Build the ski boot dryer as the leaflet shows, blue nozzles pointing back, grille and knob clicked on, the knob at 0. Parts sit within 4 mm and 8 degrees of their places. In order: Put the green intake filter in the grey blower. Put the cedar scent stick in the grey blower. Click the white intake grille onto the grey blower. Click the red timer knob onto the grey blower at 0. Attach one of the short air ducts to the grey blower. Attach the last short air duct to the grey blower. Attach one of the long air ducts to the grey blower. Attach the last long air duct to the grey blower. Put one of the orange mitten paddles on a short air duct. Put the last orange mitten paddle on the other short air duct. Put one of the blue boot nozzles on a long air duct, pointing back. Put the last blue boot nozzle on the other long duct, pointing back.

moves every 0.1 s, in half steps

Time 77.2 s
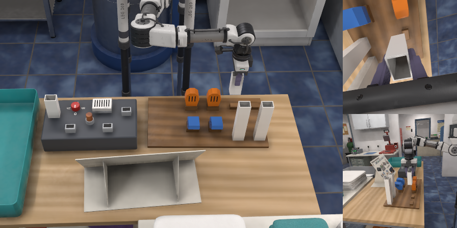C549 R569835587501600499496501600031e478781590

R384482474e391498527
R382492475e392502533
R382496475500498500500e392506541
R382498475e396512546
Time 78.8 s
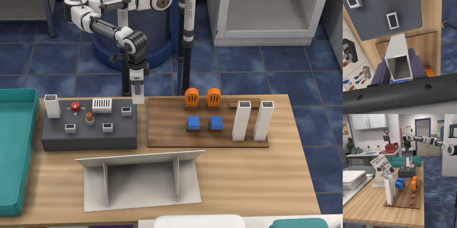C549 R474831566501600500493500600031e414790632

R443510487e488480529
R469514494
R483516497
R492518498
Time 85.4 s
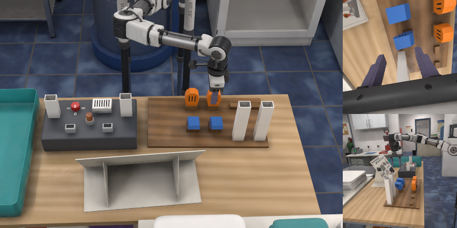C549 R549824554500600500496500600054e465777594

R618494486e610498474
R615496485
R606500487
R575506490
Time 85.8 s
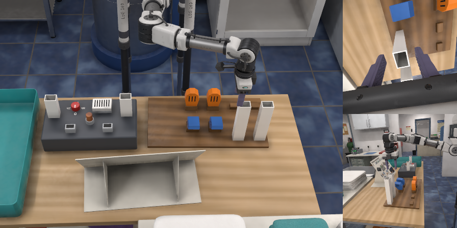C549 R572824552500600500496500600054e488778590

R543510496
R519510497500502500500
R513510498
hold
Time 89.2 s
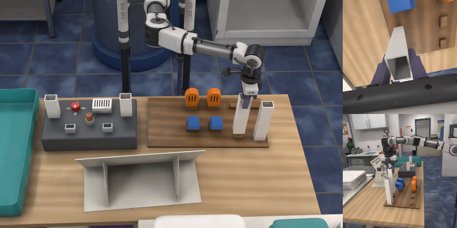C549 R575827552500600500497500600031e493779589

R449412496
R433438494e448468513
R425462495e437476513
R407480495e421486515
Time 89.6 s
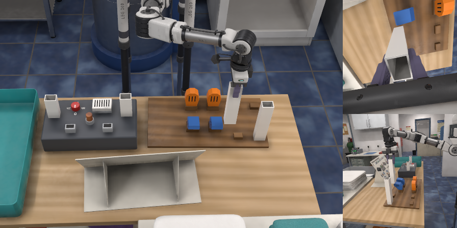C549 R563813551500600500497500600031e484773592

R395488493500498500500e410494517
R386490492e406498522
R385492493e410500527
R385492493e415500531
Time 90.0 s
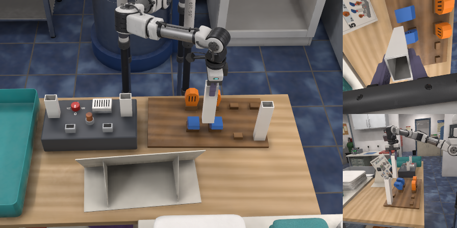C549 R541811549501600500496501600031e465772596

R385492493e419502533
R386490492e422504535
R386492492e426504537
R386492492e431504541
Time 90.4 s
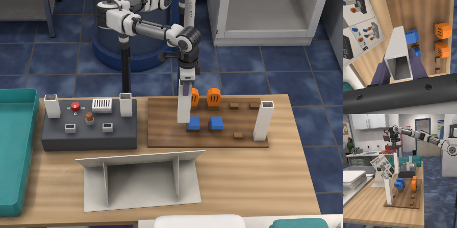C549 R517810547500600500496500600031e449773603

R386492495500498500500e435502543
R386492495e440506543
R385492493e446506541
R385492493e450508541
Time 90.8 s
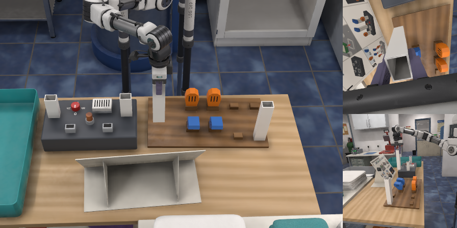C549 R494808546501600499495501600031e436774612

R385492493e455506540
R385492493e461504536
R386492492e466504535
R387492493e471504532
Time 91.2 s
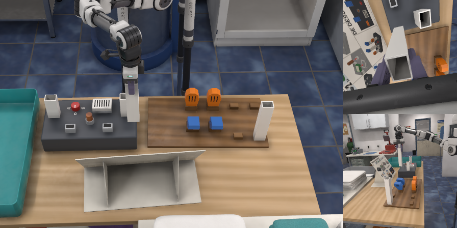C549 R471806544501600499495501600031e427775619

R387492493501498502500e476504528
R385492493e479502526
R385494493e483502521
R386496495500500500500e484504520
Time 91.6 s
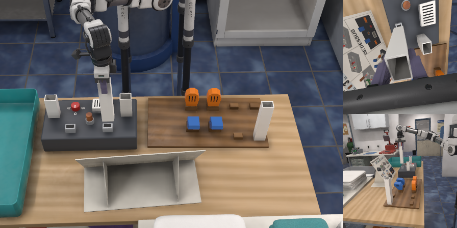C549 R448805542500600500494500600031e423776625

R386498495e488506515
R386500492e494502509
R389504492e498502501
R410510495e499504498
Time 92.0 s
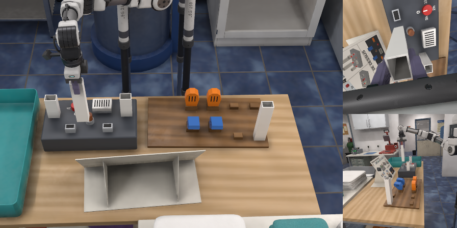C549 R425805541501600500494500600031e421777626

R436518497e497508499
R463520498
R479520497
R492522498500498500500
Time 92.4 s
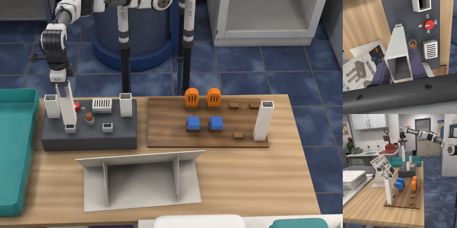C549 R415809540500600500494500600031e421778626

R494522499
R497516499
hold
hold
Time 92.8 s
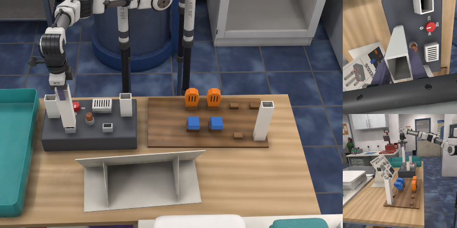C549 R414812540501600500493500600031e420780626

hold
R500500500
R502506499
R502510499
R502512499
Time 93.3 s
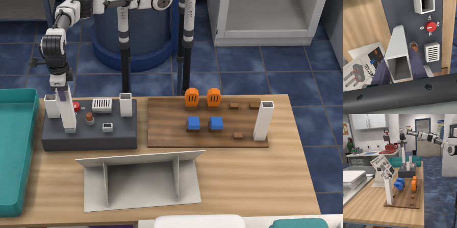C549 R414813540501600500493500600031e420781626

R500510500498500501500
R501512502
R501512502
R500512500
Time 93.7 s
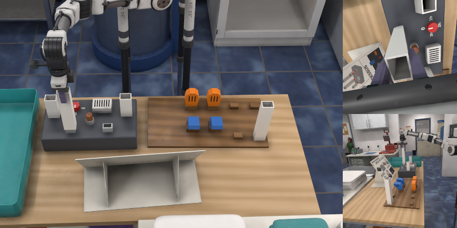C549 R415816540500600499493501600031e419783627

R500510500
R502512499500500500500
R502512499
R500512500
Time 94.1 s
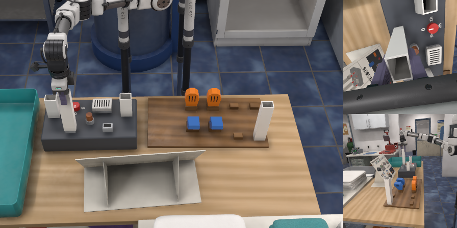C549 R414818540499600500493500600031e418784627

R500510500
R500512500
R502512499
R502512499e498500504
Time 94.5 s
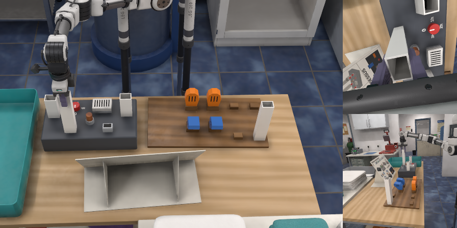C549 R414821540499600500493500600031e418785628

R500510500
R500510500
R502510499
hold
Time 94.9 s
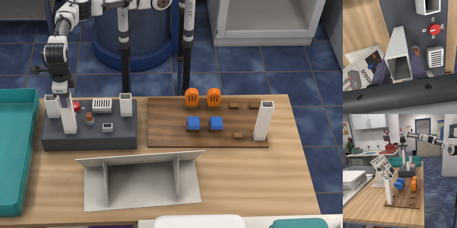C549 R414822540500600499493501600031e417785628

hold
R500500500
hold
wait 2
R500500500500500500516
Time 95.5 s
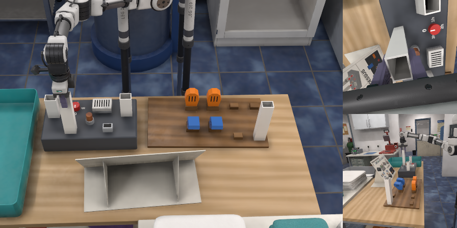C549 R414822540500600499493501600031e417785628

hold
hold
hold
hold
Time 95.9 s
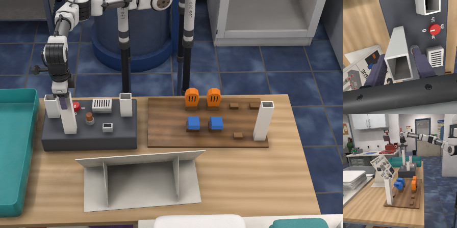C549 R414822540500600499493501600047e417785628

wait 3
R502480499
R502458499
R503432498
R503422501
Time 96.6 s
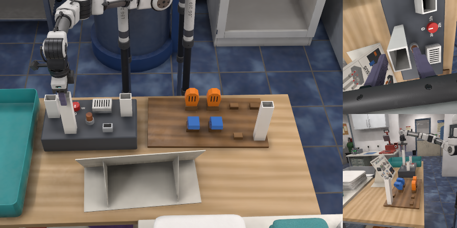C549 R415815540500600499493501600047e419782627

R507436500e518464488
R514462500500500500507e512474497
R527484501
R544492502
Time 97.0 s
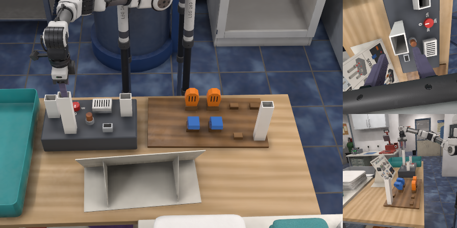C549 R418805540500600499493501600047e422777626

R573500504
R597508505e497502502
R613510507e501500497
R615510507e506500491
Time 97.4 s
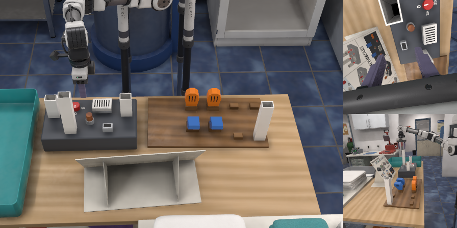C549 R436806541499600499493501600054e421777626

R615512507e510502486
R613512507e514502481
R614512505502502499500e519500475
R614512505e525502469
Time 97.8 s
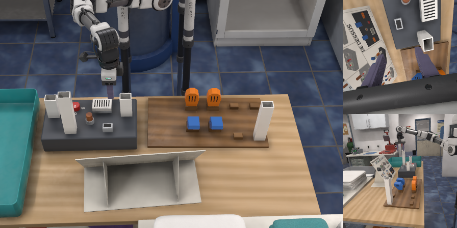C549 R459808543499600500494500600054e424777622

R614512505e528500467
R613512507499500498500e529498468
R613510507e534496465
R613512507e541498461
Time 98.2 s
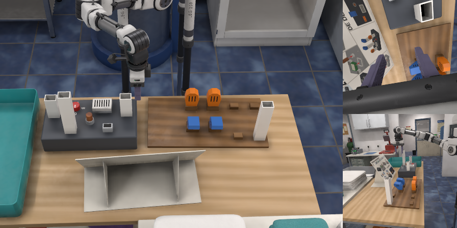C549 R482811545500600499494500600054e431776616

R614512505e546500457
R614512505e550500457
R614510505e556496458
R614512508e560496457
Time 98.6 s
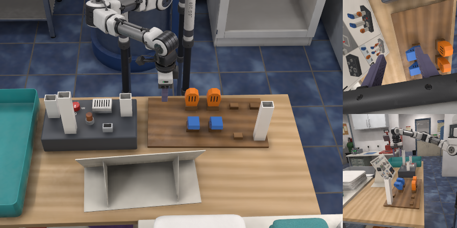C549 R505813546500600500494500600054e441776607

R614512508500502500500e564496459
R613512507e569500459
R613512507e575498462
R613512507e579498464
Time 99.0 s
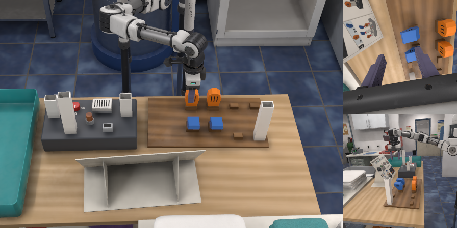C549 R528816548500600500495500600054e455775599

R614512508e583502466
R614512505e587504468
R614512505e590504473
R613512507e594504478
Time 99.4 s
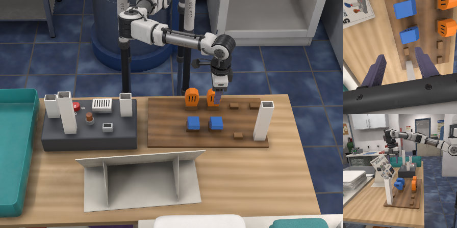C549 R551818549500600500495500600054e473776592

R613512507e597506483
R613512507e600508488
R613512507500502500500e605506495
R614514508
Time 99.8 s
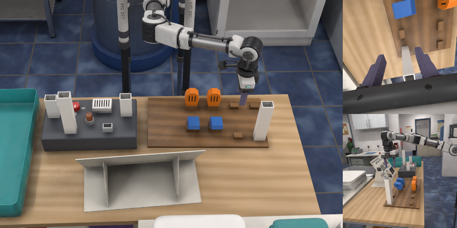C549 R574821551500600500496500600054e494777590

R611514508
R603516506
R574516503
R547516502
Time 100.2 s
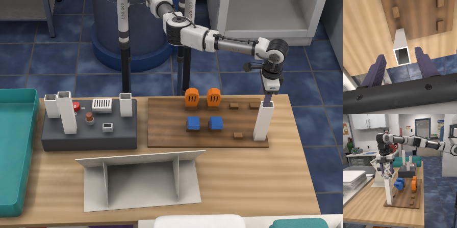C549 R594823552500600501496499600054e515781592

R524514501e521502506
R514512500
R507508500
hold
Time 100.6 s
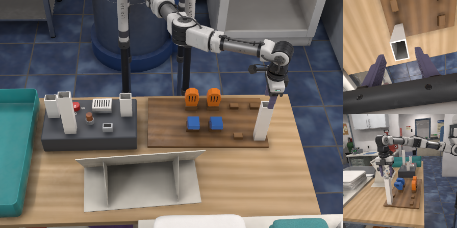C549 R598826553500600500496500600054e518781593

hold
hold
hold
R500510500
R498524501
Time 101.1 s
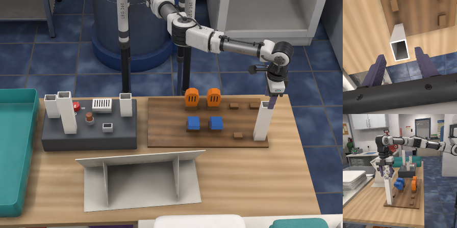C549 R598827552500600500496500600054e518782593

R498540501500502500500
R498546501
R500548500
R500540500
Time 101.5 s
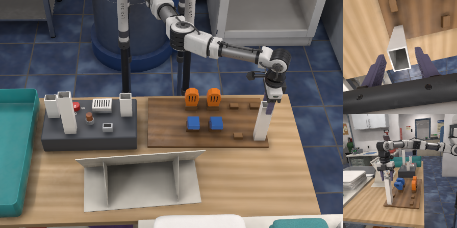C549 R598835553500600500497500600054e516786591

R500530500
R500520500e497502499
R500510500
hold
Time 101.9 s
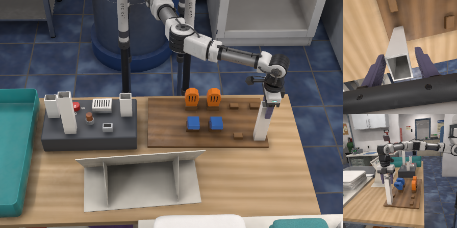C549 R598840553500600500497500600054e516788591

hold
R499500498500500500460
R500500500500500500460
R500500500500500500460
hold
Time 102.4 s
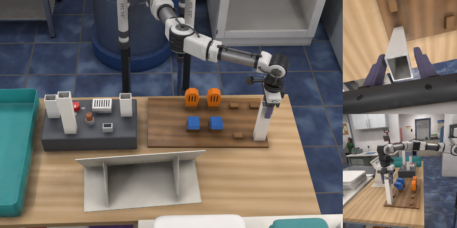C549 R598840553500600500497500600043e516788591

R500500500500500500460
R500500500500500500468
hold
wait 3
R500478500
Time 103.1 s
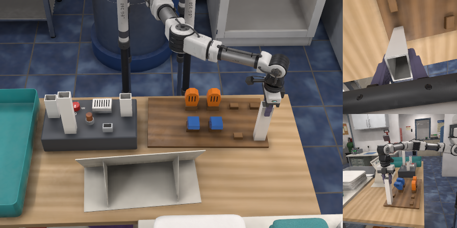C549 R598840553500600500497500600031e516788591

R499454498
R494432499
R488428501
R473436499
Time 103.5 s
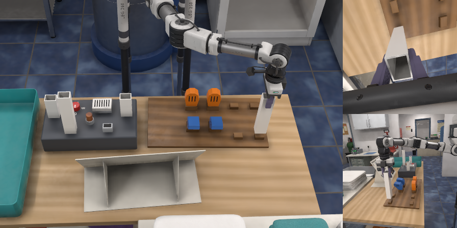C549 R596827552500600500497500600031e516783592

R455450497e458468499
R429458495e427470496
R407456495e410470495
R395456493500498500500e400474497
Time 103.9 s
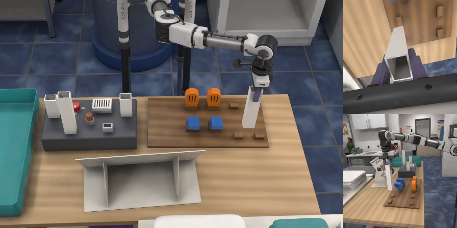C549 R581818551500600500497500600031e503777591

R392458493e401474503
R390468494
R388478495
R386488495e399498515
